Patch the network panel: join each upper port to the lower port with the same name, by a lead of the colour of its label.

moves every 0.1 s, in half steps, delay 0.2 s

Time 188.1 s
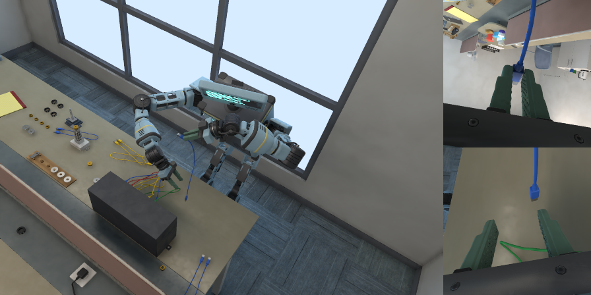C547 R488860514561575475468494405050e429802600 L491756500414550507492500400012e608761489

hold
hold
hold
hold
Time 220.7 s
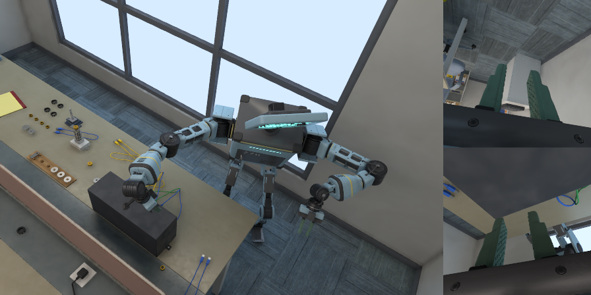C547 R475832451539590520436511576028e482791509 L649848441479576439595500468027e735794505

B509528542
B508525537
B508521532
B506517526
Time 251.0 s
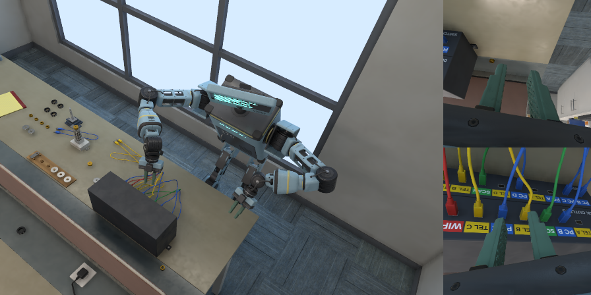C547 R452845503496591459599500489027e437790601 L555848463453576456569500428027e656790481

R529504521499462499500
R531506523499462499500
R530508524499464499500
R528510523497464500500
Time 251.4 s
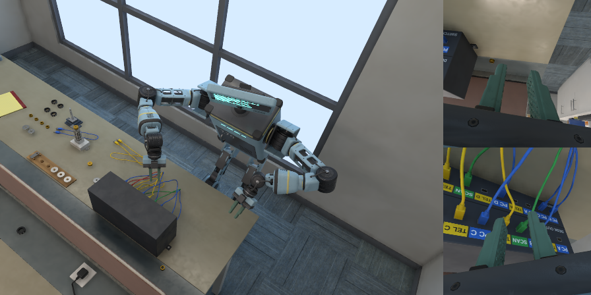C547 R459846508508590458598500518027e435792606 L555848463453577456569500428027e656790481

R528512523497462500500
R530514524499462499500e495512514
R528512523497462497500e496510513
R528512523497462497500e498510509
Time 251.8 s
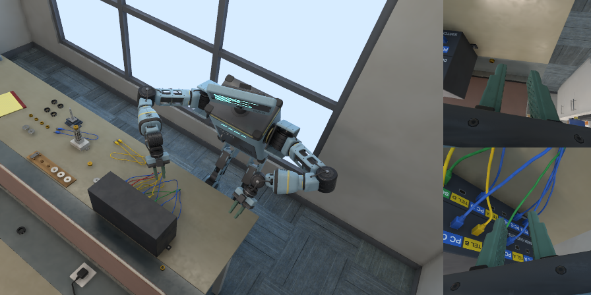C547 R465849514520590460589500545027e434796610 L555848463453577456569500428027e656790481

R528512523499464499500
R527516524500464497500
R527516524500462497500
R527516524499462499500
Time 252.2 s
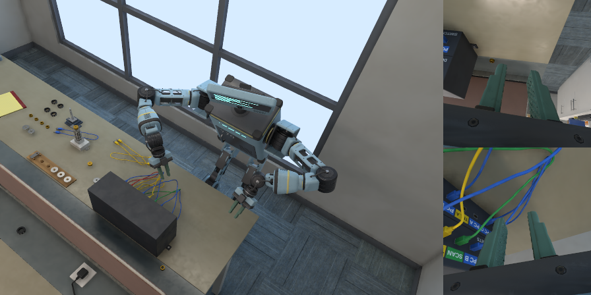C547 R471852519532589466573500568027e434798612 L555848463453577456569500428027e656790481

R528514523499464499500
R528514525500464497500
R528514525500462497500
R525514526500462497500
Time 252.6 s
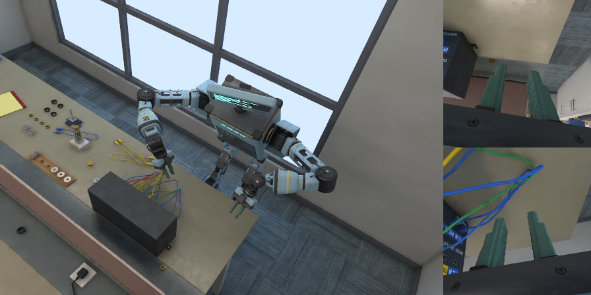C547 R477855524541588476551500586027e434802612 L555848463453577456569500428027e656790481

R522512523500464497500e501506493
R521512522500466497500e502504489
R519510517499470499500
R513508515499474499500
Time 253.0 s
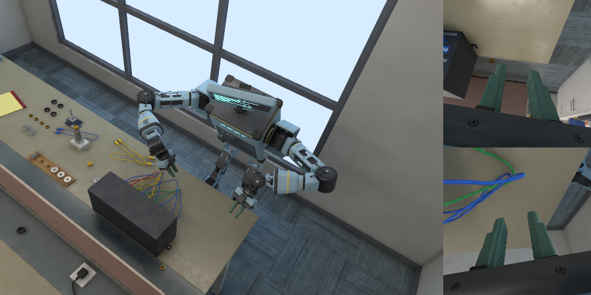C547 R483858529548587488525500597027e434804610 L555848463453576456569500428027e656790481

R508504510501484499500
hold
hold
hold
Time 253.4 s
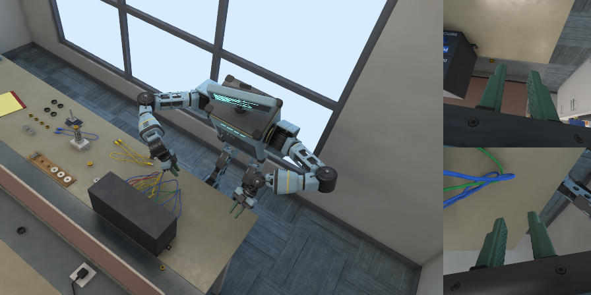C547 R485859531550586494512500599027e434805608 L555848463453577456569500428027e656790481

B500499500
B499496500
B498492500
B497488500
B496484500
B496480500
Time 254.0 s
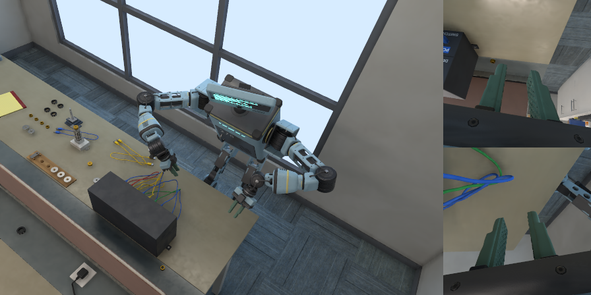C547 R483859533550587494512499599027e432805611 L554848465453577456569500428027e654790483

B495476500
B494473500
B493470499
B493468499
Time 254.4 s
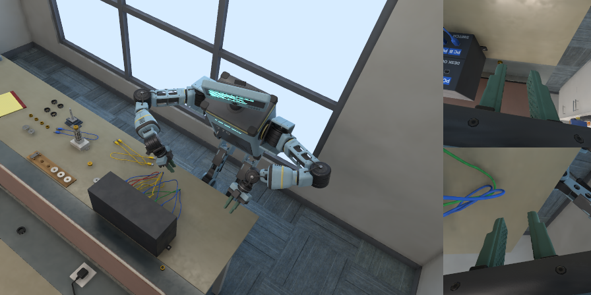C547 R477859540550587494512499599027e425805618 L547848472453577456569500428027e647790491

B493466500
B492465500
B492463500
B492463499
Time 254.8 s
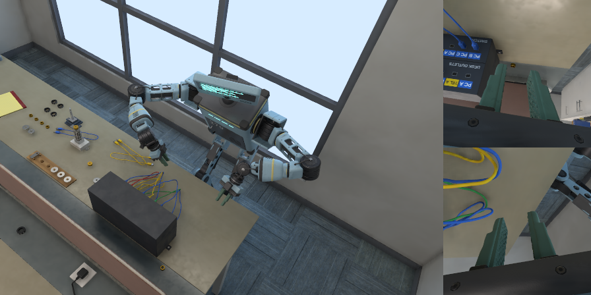C547 R466859551550587494513500599027e414805630 L537848483453577456569500427027e636790502

B492463499
B492463500
B492464500
B492465500
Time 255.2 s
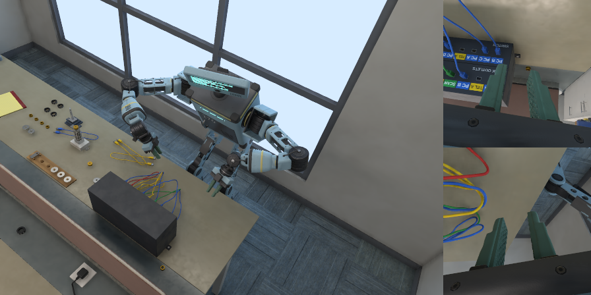C547 R455859564550586494513500599027e403805642 L525848495453577456569500427027e624790514

B492467500
B493469500
R501500499 B494472499
B495475499
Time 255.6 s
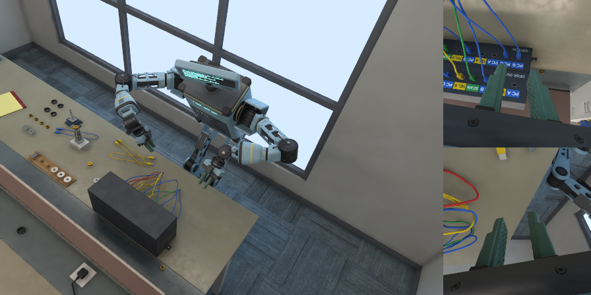C547 R444859576550586494513500599027e393805654 L514848507453577456569500427027e614790526

B495478500
B496481500
B497485500
B498490500
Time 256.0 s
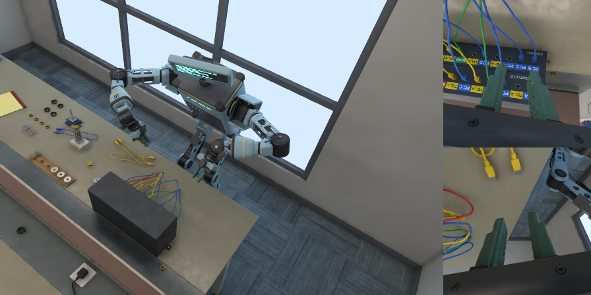C547 R436859584550586494513500599027e386805661 L507848515453577456569500427027e607790533

B498494500
hold
hold
hold
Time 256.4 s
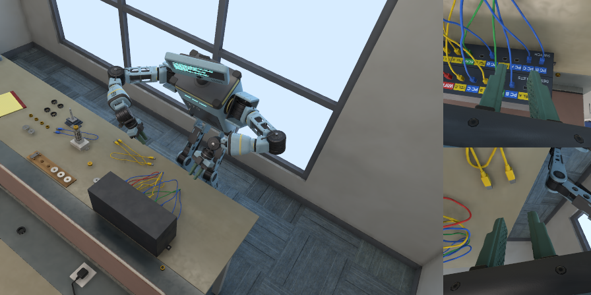C547 R434859587550586494513500599027e384805664 L504848518453577456569500427027e605790536

hold
hold
R500506500
R504538496
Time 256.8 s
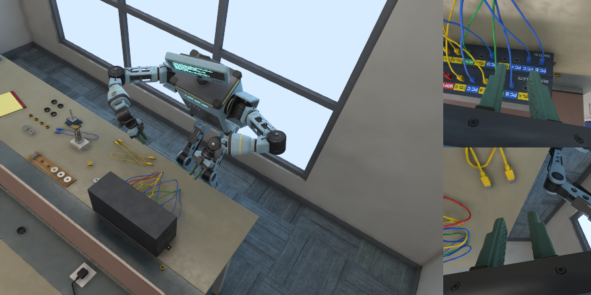C547 R434859587550586494513500599027e384805664 L504848518453577456569500427027e605790535

R508574491
R508590491
R508584494e506532487
R504550498499500501500
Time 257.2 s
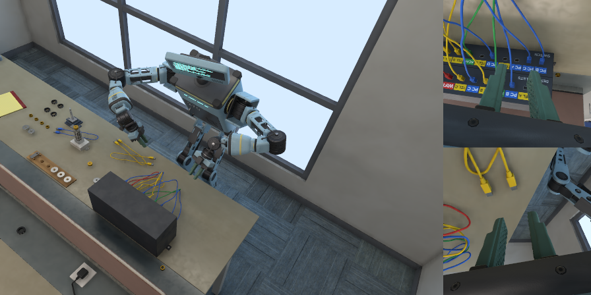C547 R435870585550586494513499599027e385812661 L504848518453577456569500427027e605790535

R500516500
hold
hold
R515518498498498485500
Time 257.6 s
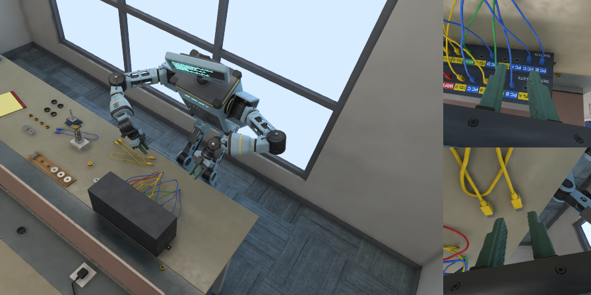C547 R436879585549587494513500599027e385814660 L504848518453577456569500427027e605789535

R530536497496496469500
R531546498495494463500
R523544499497496465500
R513540501498498479500
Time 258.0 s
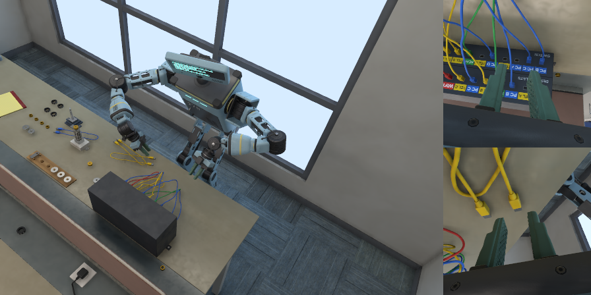C547 R439884584562578493511500599027e387823660 L504848518453577456569500427027e605789535

R504532501
R501516499500500500500
R500506500
hold
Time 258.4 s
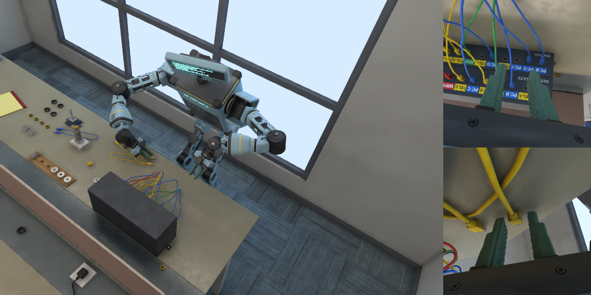C547 R442892584572569493509500600027e389829660 L504848518453577456569500427027e605789535

R500502500500500500473
hold
hold
hold
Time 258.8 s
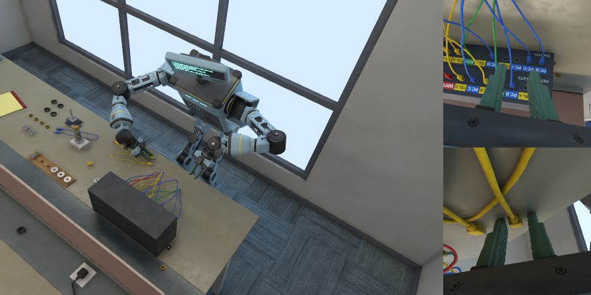C547 R442892584572569493509501600014e389830660 L504848518453577456569500427027e605789535

R500498503 L501500499501498499523
R500482503 L505506494505492494500
R499460499e490474502 L508514491511486488500
R499436499e487460502 L500518494516482485500
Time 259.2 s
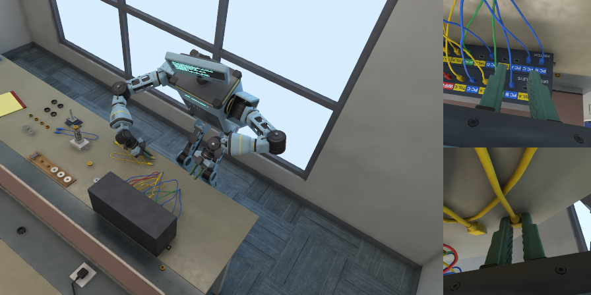C547 R442892584572569493509500600013e388829660 L504848518455577456570500428038e604789535

R499418499 L488520505520478483500
R500406497501508499500 L477516517522476482500
R501400496501514496500 L471514523523476483500
R500396494498518496500e486454530 L470508524525476485500
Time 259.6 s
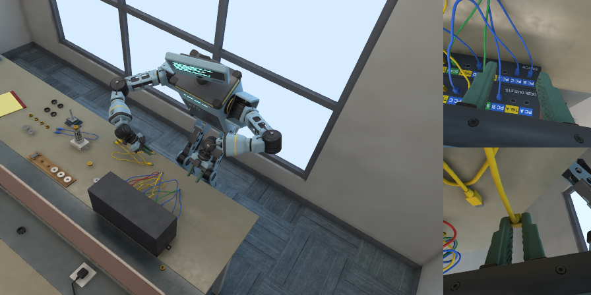C547 R442876584572569493510500600013e385820662 L503852518470587461580500439050e592785531

R504396493498522496500e489454527 L472508526525476485500
R507396490498524493500e491458525 L470506527523476486500
R506398487498524493500e494462522 L470506527525476487500
R509398484498524493500e497460516 L469506528526476489500
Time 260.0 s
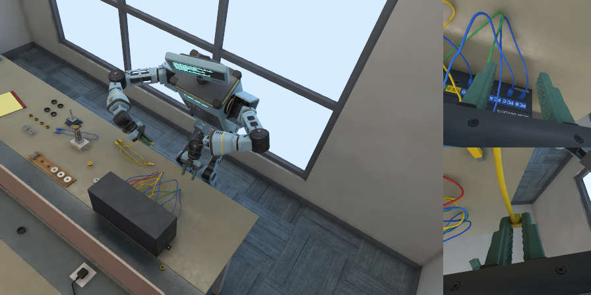C547 R442853583572567481525500597013e383811668 L497854523487596475589500455050e576782529

R513396480497524494500e498456509 L469506528528476490500
R516400477497524494500e501456499 L469506528528476493500
R517400475497524494500 L469504528527476494500
R520400472497524494500 L466502529527476494500
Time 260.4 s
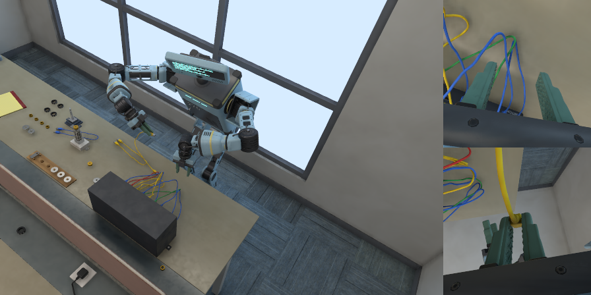C547 R445831579570564467542500591013e383801671 L490856530499600494596500473050e564784528

R523404469497524494500 L466506531529476494500
R524404465496524496500e512442481 L468504530530474497500
R528404463496524496500 L468504530528474499500e477518501
R532406462496524496500 L468504533528476501500e480520498
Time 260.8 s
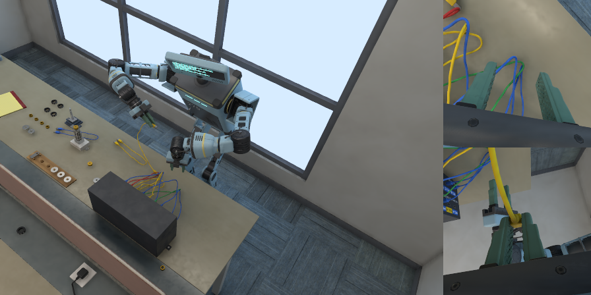C547 R449809573565560454558500581013e384790668 L482856536502599516600499491050e556788528

R532408459496524496500 L466504534527476503500e483524498
R532412456496524496500 L468506536529476504500e489526498
R533412457496524496500 L469506534529476504500
R533410457496524496500 L469506534529474504500
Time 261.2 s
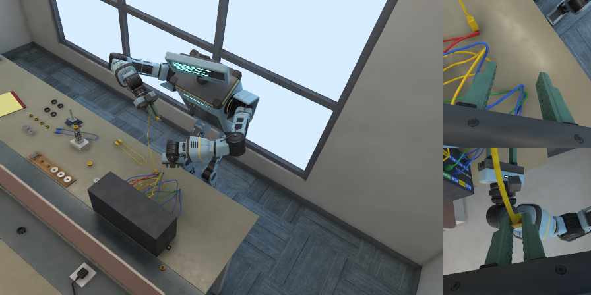C547 R456788564557557441572500569013e389776661 L475857544496593536599500510050e552793528

R533414457496524496500 L472510537529474507500
R532416459494524497500e541452467 L475506534527476509500
R528422463494522497500e536472460 L479506532525478509500
R523436469494520497500e529484462 L483506528522480509500
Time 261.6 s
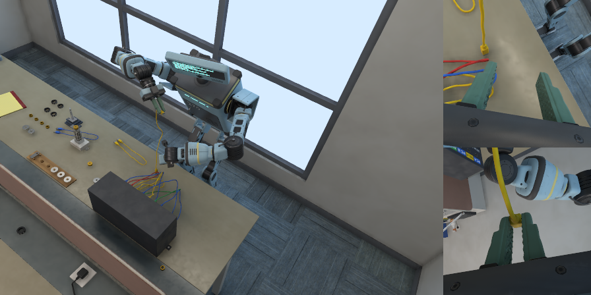C547 R464769555547553430583500555013e398763654 L468859551484583554596500529050e553800527

R516452477494518497500e524486470 L487504520517484508500
R508474488 L495502512512490505500
R503492497 L499500504
hold
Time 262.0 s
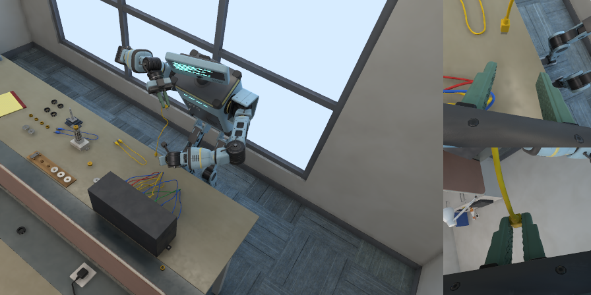C547 R469756549537550422590500543013e403760648 L465860557471572563591500542050e557805527

R499500501500500500500
hold
R500500500
hold
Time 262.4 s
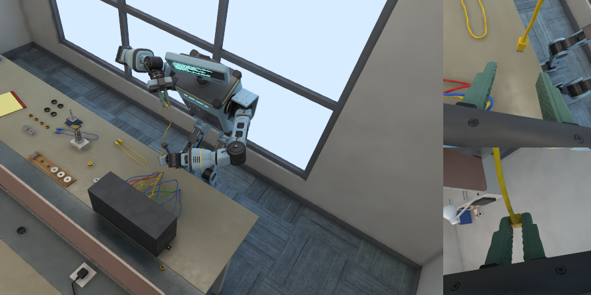C547 R469756549537550422590500543013e403759648 L465860557470572563591500543050e557806527

hold
hold
hold
hold
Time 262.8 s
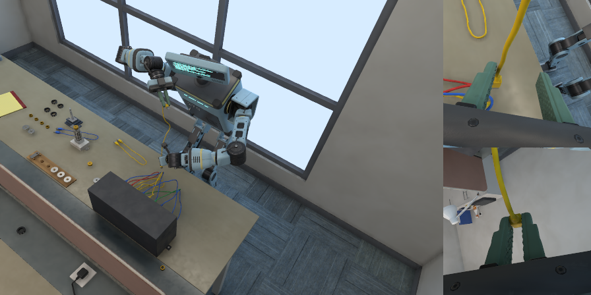C547 R469756549537550422590500543013e404759648 L465860557471572563591500542050e557806527

hold
hold
hold
hold
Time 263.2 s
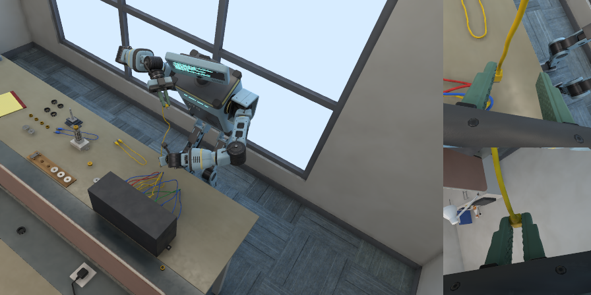C547 R469756549537550422590500543013e404759648 L465860557471572563591500542050e557806527

hold
hold
hold
hold
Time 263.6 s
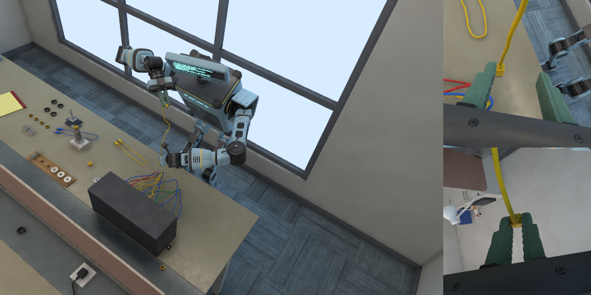C547 R469756549537550422590500543013e404759648 L465860557471572563591500542050e557806527

hold
hold
hold
hold
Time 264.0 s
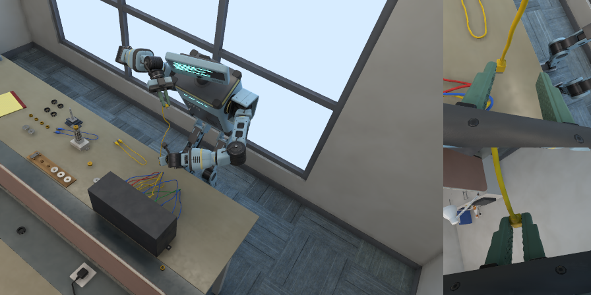C547 R469756549537550422590500543013e404759648 L465860557471572563591500542050e557806527

hold
hold
hold
hold
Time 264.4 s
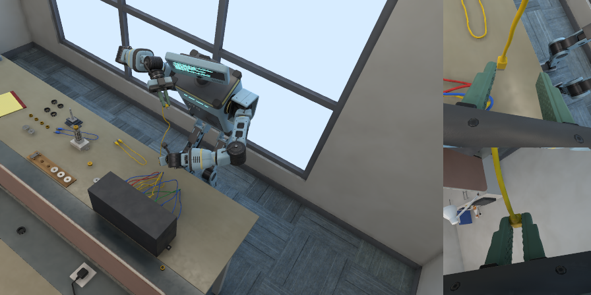C547 R469756549537550422590500543013e404759648 L465860557471572563591500542050e557806527

hold
hold
hold
hold
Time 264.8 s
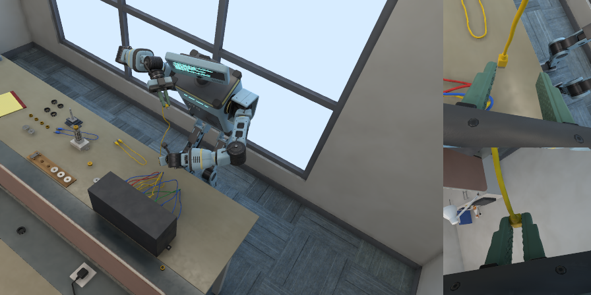C547 R469756549537550422590500543013e404759648 L465860557471572563591500542050e557806527

hold
hold
hold
hold
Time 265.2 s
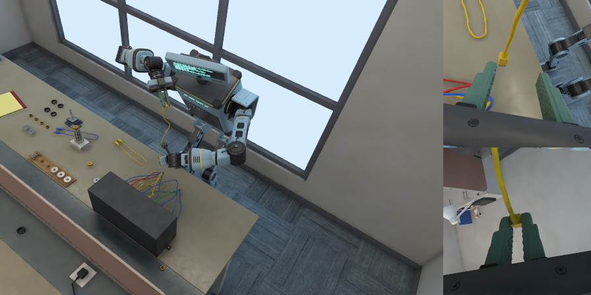C547 R469756549537550422590500543013e404759648 L465860557471572563591500542050e557806527

hold
hold
hold
hold
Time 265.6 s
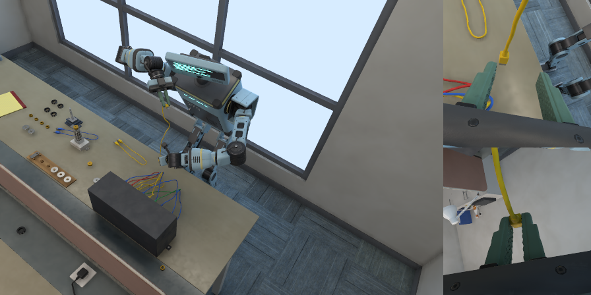C547 R469756549537550422590500543013e404759648 L465860557471572563591500542050e557806527

hold
hold
hold
hold
hold
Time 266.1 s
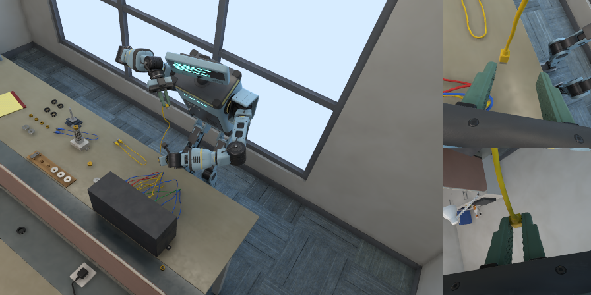C547 R469756549537550422590500543013e404759648 L465860557471572563591500542050e557806527

hold
L481518512496492502500
L463538526492484503500
L461546535490482502500e475498504
L468544530490482502500
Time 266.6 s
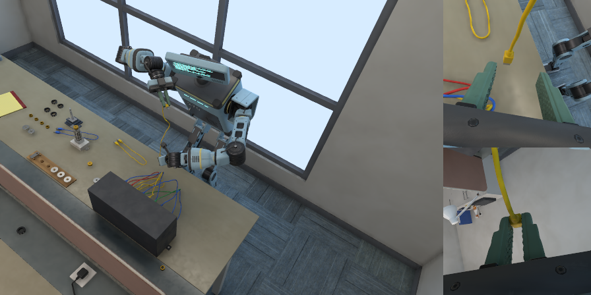C547 R469756549537550422590500543013e404759648 L460865561465574558587503549050e555807527

L482526516493488502500
L495508506
L500500500
L501500499500500500460
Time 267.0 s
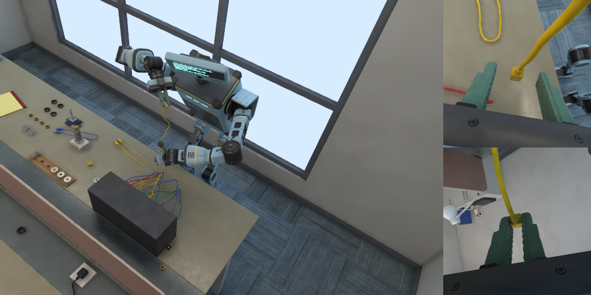C547 R469756549537550422590500543013e404760648 L457870564461576552583506555050e551806528

L501500499500500500460
L500500500500500500460
L500500500500500500473
hold
